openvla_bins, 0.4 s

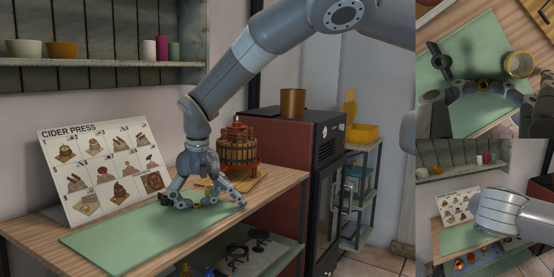R -28 181 931, -2 91 40, 96 -10 26, 20, tips 0 -25 158, 30 118 163, 0 19 159, -30 120 161. Camera 381, 0 -98 -20

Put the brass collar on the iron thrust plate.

127 108 123 128 128 128 8 128 130 127 128 125 130 128 127 127 128 122 132
